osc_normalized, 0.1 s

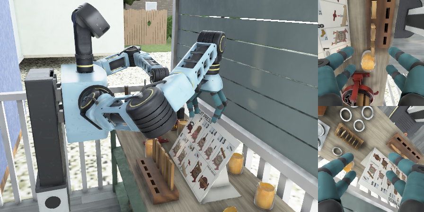R 389 -334 434, 0 0 -100, -62 79 0, 57, tips 19 -37 131, 19 37 132, -19 36 131, -19 -36 131. L 363 35 257, -1 0 -100, -100 2 1, 57, tips 19 37 131, 19 -37 131, -19 -37 131, -19 37 131. Base. Camera -13 -1028 742, 31 89 -34, 94 -33 2

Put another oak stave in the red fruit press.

[0.000, 0.000, 0.000, 0.000, 0.000, 0.000, -0.02, 0.000, 0.000, 0.000, 0.000, 0.000, 0.000, 0.000, 0.000, 0.000, 0.000, 0.000, 0.000, -0.006, -0.010, -0.054, 0.000, 0.000, 0.000, -0.03, 0.000, 0.000, 0.000, 0.000, 0.000, 0.000, 0.000, 0.000, 0.000, 0.000, 0.000, 0.000, 0.000, 0.000, 0.000]
